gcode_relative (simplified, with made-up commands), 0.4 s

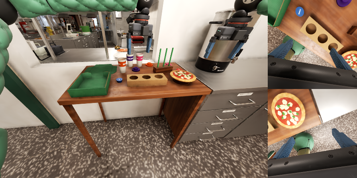R 630 -411 200, 3 0 -100, -4 -100 0, 110. L 662 -5 212, -2 6 -100, 54 -84 -6, 110. Base. Head 2 36. Camera 147 1 334, 80 4 -59, 4 -100 0

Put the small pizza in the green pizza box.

T1 G91 G1 X-9.8 Y33.3 Z-8.2 A0.0 B-1.9 C-1.5 S110.0
T2 G91 G1 X29.6 Y-98.5 Z1.4 A2.5 B-0.7 C26.4 S110.0
